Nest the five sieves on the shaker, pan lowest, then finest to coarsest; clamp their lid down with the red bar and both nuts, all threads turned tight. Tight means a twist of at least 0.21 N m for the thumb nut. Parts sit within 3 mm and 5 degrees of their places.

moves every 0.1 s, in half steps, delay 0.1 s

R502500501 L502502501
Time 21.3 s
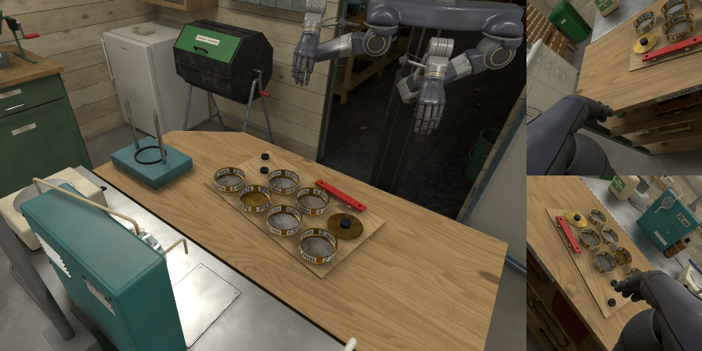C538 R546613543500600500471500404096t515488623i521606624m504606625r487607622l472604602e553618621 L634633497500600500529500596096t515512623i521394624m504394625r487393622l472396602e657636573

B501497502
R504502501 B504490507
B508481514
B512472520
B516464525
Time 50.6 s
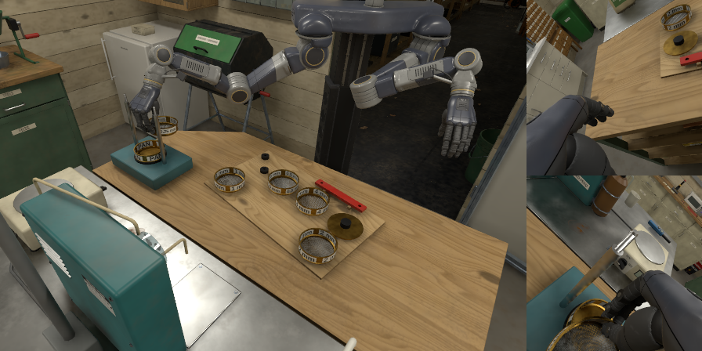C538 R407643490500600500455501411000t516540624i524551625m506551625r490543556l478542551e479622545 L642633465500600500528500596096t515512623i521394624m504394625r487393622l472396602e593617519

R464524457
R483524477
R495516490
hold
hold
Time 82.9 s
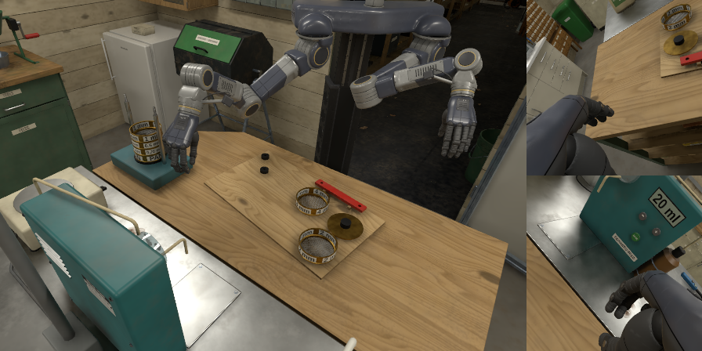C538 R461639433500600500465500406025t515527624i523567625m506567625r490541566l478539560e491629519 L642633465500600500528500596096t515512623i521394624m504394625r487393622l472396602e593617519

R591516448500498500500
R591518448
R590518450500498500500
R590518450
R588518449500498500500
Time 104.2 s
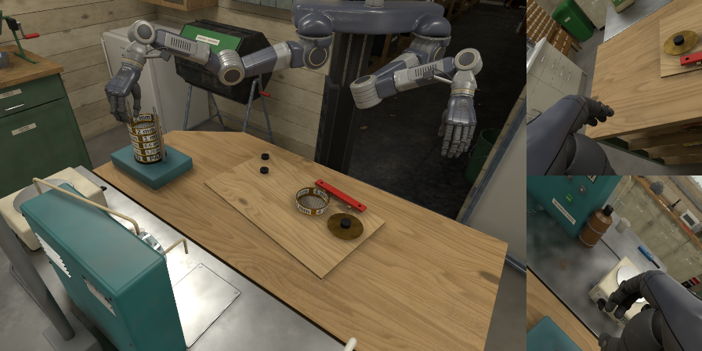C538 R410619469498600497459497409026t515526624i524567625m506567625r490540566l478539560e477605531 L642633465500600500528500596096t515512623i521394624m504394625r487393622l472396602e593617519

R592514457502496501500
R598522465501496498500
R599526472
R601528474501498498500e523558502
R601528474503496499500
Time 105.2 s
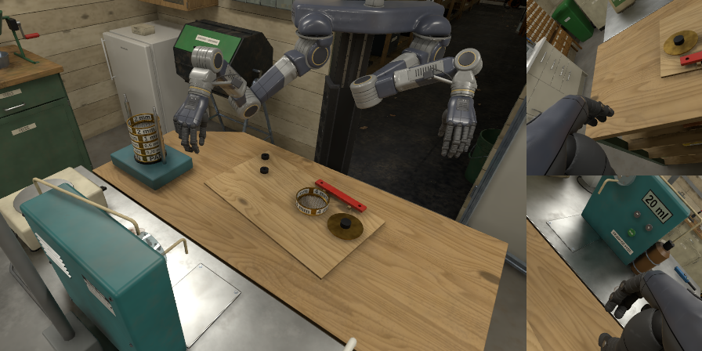C538 R466633450499600500464499407026t515526624i524567625m506567625r490540566l478539560e491636527 L642633465500600500528500596096t515512623i521394624m504394625r487393622l472396602e593617519

R600530476e527530490
R600530476500498500500
R600528476500496500500
R598528476
R598530476
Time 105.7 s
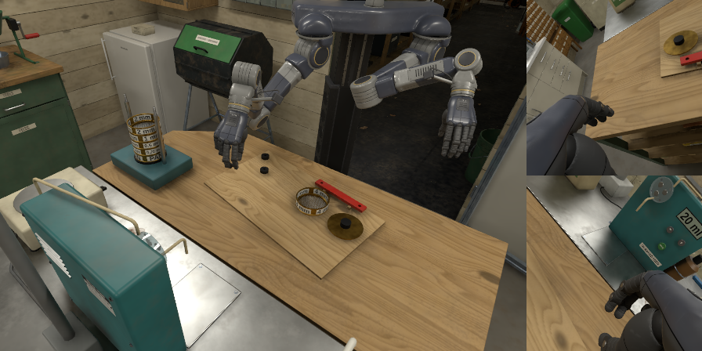C538 R494641443499600500466499406026t515526624i524567625m506567625r490540566l478539560e500644523 L642633465500600500528500596096t515512623i521394624m504394625r487393622l472396602e593617519

R600530476500498500500
R600530476500496500500e528512480
R598530476e526510480
R598532476501498498500e532510477
R598534476e536510477
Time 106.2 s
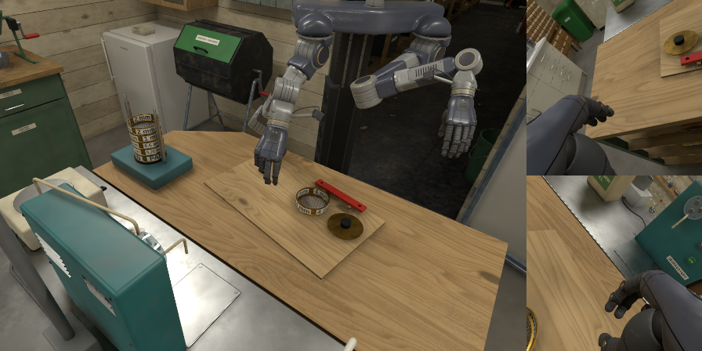C538 R518648436499600500468500405026t515526624i524567625m506567625r490540566l478539560e509648517 L642633465500600500528500596096t515512623i521394624m504394625r487393622l472396602e593617519

R591540477500498500500e534512482
R581548482e531514490
R560550487498498499500
R532546494
R511534500
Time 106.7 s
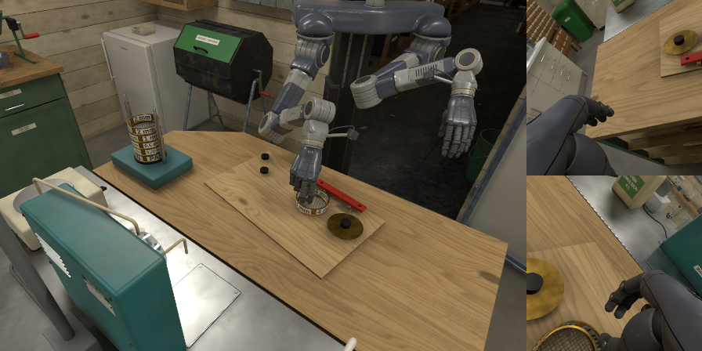C538 R539660431499600500469500405026t515526624i524567625m506567625r490540566l478539560e517651515 L642633465500600500528500596096t515512623i521394624m504394625r487393622l472396602e593617519

hold
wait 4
R499502502
hold
hold
hold
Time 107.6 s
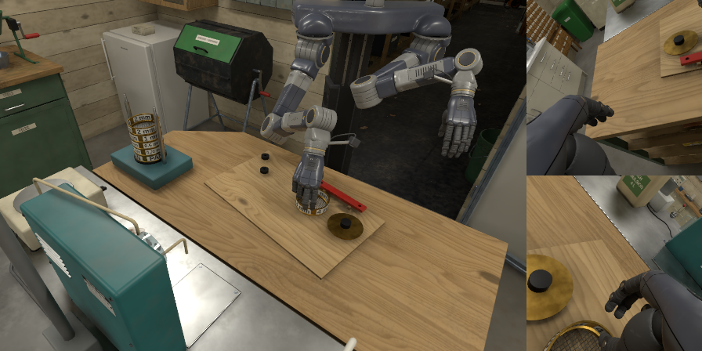C538 R539663430500600500469499405026t515526624i524567625m506567625r490540566l478539560e517652516 L642633465500600500528500596096t515512623i521394624m504394625r487393622l472396602e593617519

R499518502
R499536502502500501500
R501540503
R501536503
R499522502
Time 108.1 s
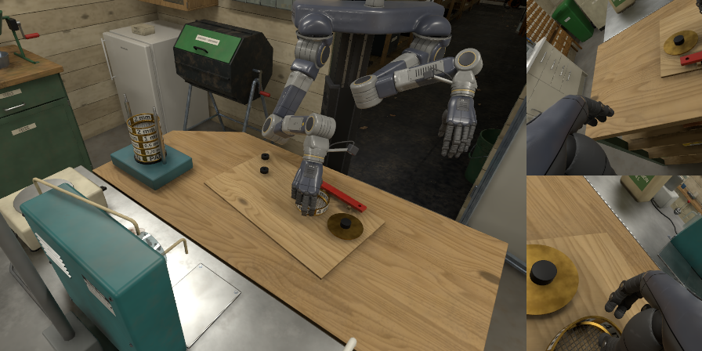C538 R539671431499600501469500405026t515526624i524567625m506567625r490540566l478539560e519655520 L642633465500600500528500596096t515512623i521394624m504394625r487393622l472396602e593617519

hold
hold
Rt500503500i500497500m500496500
Rt500504500i500496500m500495500
hold
Rt500504500i500496500m500495500
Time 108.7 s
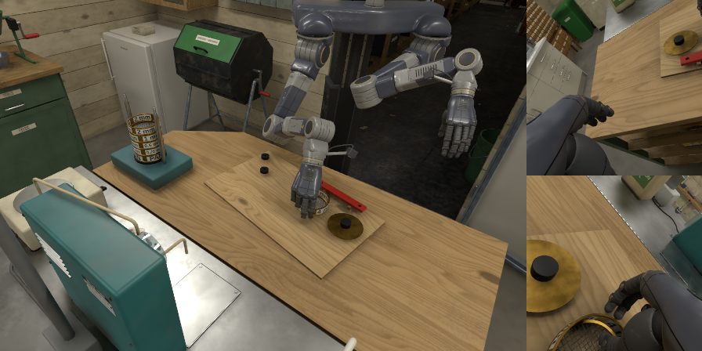C538 R539672431499600501469500405020t515529624i524564625m506564625r490540566l478539560e519656520 L642633465500600500528500596096t515512623i521394624m504394625r487393622l472396602e593617519

Ri500496500m500495500
Rt500503500i500496500m500495500
Rt500503500i500496500m500495500
Rt500503500i500496500m500495500
Rt500504500i500496500m500495500
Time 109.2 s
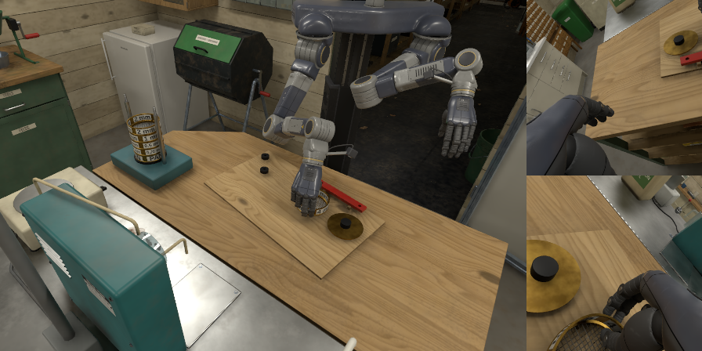C538 R539672431499600500469500405009t515533624i524559625m506557625r490540566l478539560e519655520 L642633465500600500528500596096t515512623i521394624m504394625r487393622l472396602e593617519

Rt500504500i500496500m500495500
Rt500504500i500496500
Rt500504500i500495500
Rt500501500i499499500
Rt501513495i498495498m500493496r500500499l501500499
